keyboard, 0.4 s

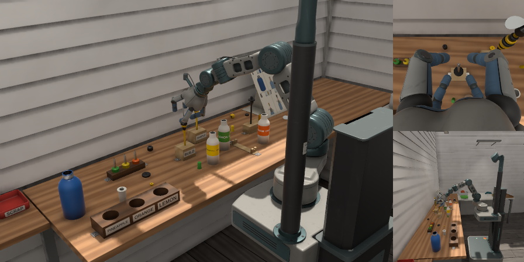R -72 645 1625, -45 74 50, 88 48 7, 60, tips 0 -39 158, 40 0 158, 0 40 158, -39 0 158. Base. Camera 859, -1 41 91, 100 3 0

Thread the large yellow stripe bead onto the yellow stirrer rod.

> d50 r10 s67 i1 e5 z10 thumb 0 -5 0 index 5 0 0 middle 0 6 0 ring -5 0 0
